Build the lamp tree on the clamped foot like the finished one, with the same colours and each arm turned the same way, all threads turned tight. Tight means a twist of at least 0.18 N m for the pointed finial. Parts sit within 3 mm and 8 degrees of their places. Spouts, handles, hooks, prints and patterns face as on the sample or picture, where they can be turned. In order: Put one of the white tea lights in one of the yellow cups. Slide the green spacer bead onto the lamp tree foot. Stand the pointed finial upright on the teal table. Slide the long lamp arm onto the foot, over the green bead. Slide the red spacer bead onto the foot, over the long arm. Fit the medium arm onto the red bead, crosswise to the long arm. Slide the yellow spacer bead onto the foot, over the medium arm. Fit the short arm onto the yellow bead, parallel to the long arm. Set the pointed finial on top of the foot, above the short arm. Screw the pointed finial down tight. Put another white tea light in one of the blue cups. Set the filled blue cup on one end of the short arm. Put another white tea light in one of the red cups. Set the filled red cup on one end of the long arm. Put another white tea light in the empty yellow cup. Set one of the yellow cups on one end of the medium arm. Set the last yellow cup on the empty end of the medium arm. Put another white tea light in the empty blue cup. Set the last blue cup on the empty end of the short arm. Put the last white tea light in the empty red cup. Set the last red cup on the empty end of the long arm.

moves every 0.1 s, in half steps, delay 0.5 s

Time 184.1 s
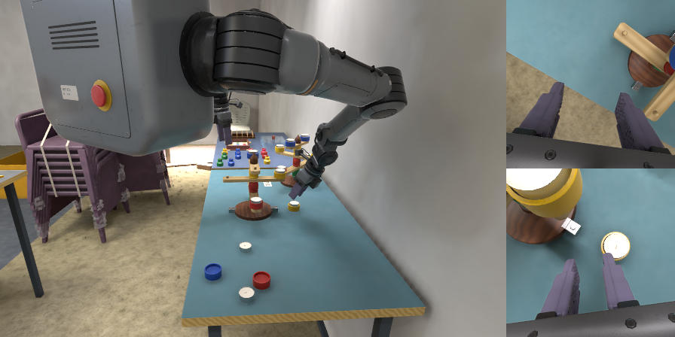C519 R539612503464586535569499573030e568513416 L471574547511599505544499410062e398480519

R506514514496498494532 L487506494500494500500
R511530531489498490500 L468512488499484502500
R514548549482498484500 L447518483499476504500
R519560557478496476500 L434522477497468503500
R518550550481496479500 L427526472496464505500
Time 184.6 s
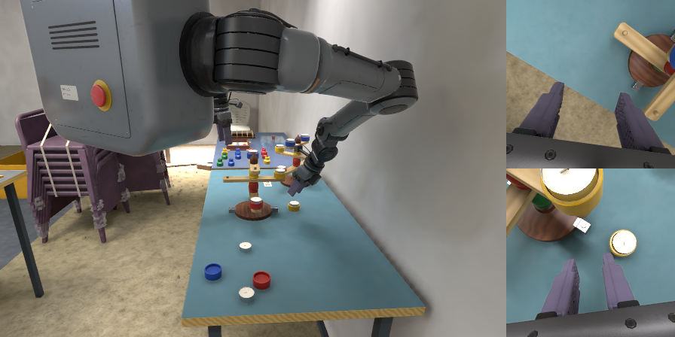C519 R537609501464586535568500573030e571510412 L471574547511599505544500410062e398480519

R511532537488498486500 L425528472496464505500
R509516518495498490500 L428528470495464503500
L426528470495464503500
R503500499 L426528470494464504500
L428528470494464504500e443512488
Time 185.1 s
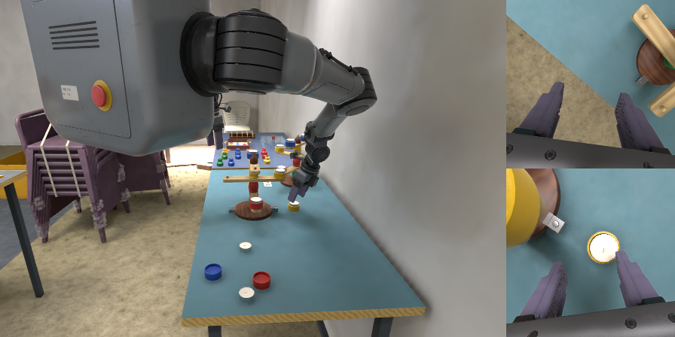C519 R541620512475595521566501575062e557513430 L458578542507600505562500422062e389482520

L429526473495464503500e446510485
L433526474495466503500
L446520478497474503500
L465512484497482501500
L483506493
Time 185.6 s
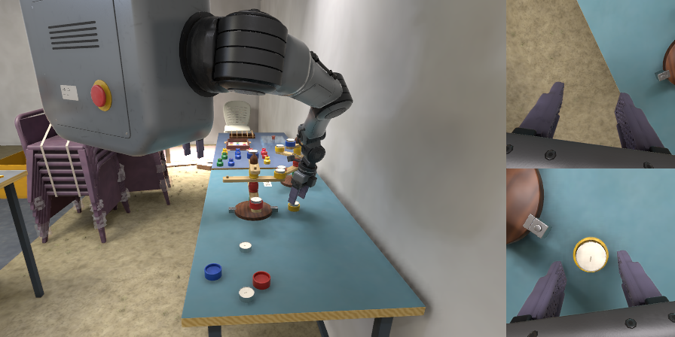C519 R543623515480597517565500576062e546516438 L438586534502600502585499448062e372487518

L494502500500498500500
hold
L502500501
hold
hold
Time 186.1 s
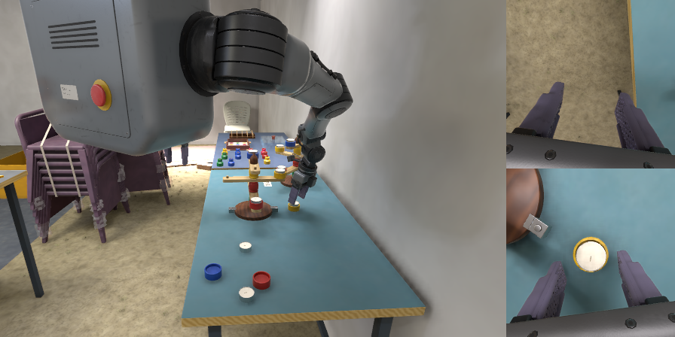C519 R543623515481597517565500576062e546516438 L423591528501600499596499471062e359490514

R497516503
R492534506
R489542507
R491538508498502499468
R496524505
R497512503500500500500
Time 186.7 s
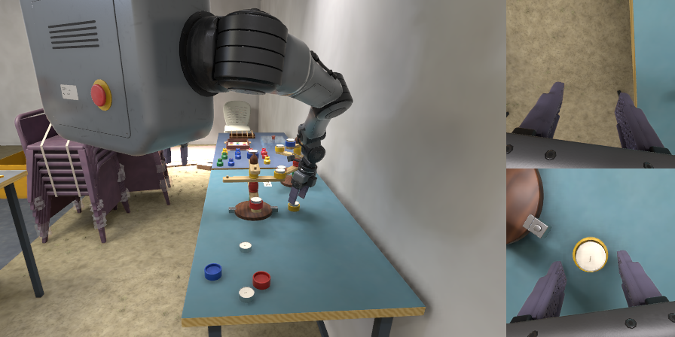C519 R543623515481597517565500576062e546516438 L423591528500600500596499471062e359491513

hold
hold
hold
hold
hold
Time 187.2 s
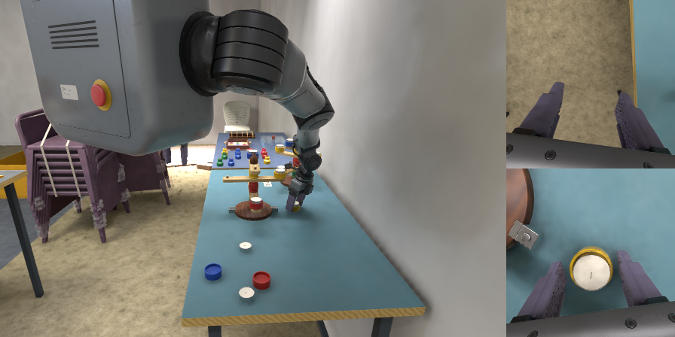C519 R541632517481597516566501575062e536525442 L423591528500600500596500471062e359491513

hold
R514494490
R526488477
R533476469
R525464462
R503442459499504502500
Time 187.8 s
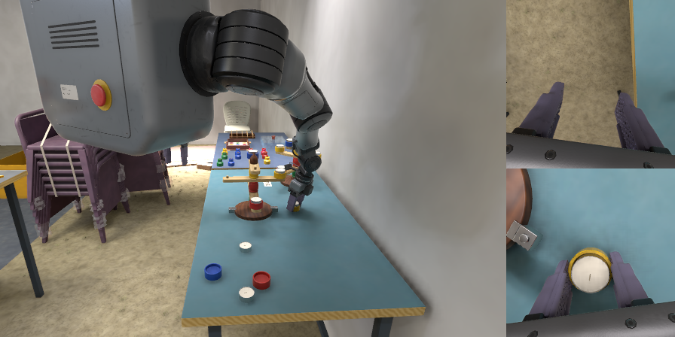C519 R541633517481597516566500575046e535525442 L423591528500600500596499471062e359491513

R480424458499506502500
R464414461500504500500
R457414465500504500500
R457414465497506501500
R457414465497506501500
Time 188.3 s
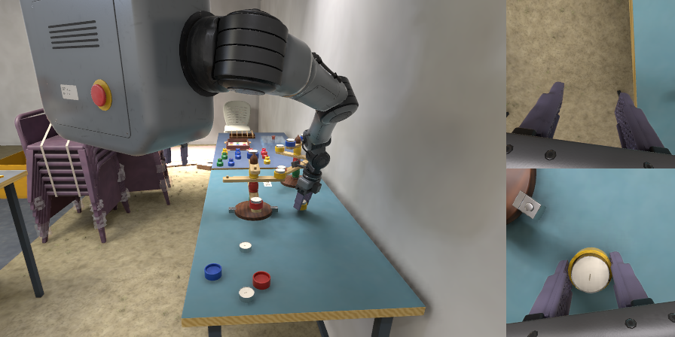C519 R547626509481597517566500575046e549518436 L423591528501600500596499471062e359491513

R455416464499506502500
R448420464499506502500
R442424466498506499500
R436430469498506499500
R427440472497506501500
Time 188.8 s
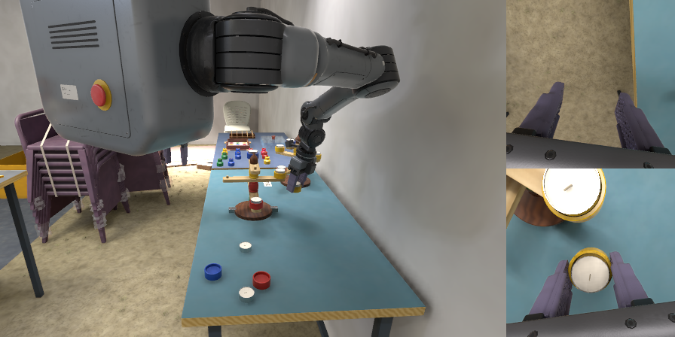C519 R537602499482597518570500571046e565502423 L423591528501600500596499471062e359491513

R418450475499506502500
R407466481500506500500e477480531
R402482485500506500500e467484544
R401498495498508499500e454498559
R401508506500508500500
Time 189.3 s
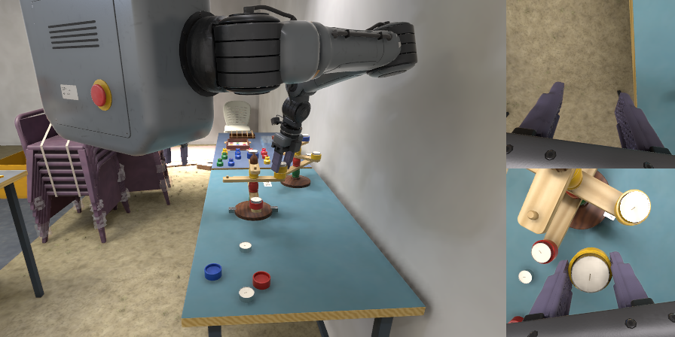C519 R521581489483597519575500567046e570491416 L423591528501600500596499471062e359491513

R410524525499506502500
R425538543499506502500
R451548560500506500500
R473552569503506499500
R488542557502504501500
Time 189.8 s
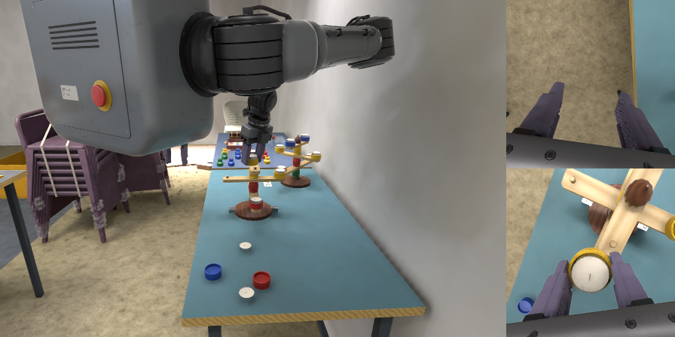C519 R495575486485597520579500561046e562487426 L423591528500600500596499471062e359491513

R496528539
R500514519500502500500
hold
hold
hold
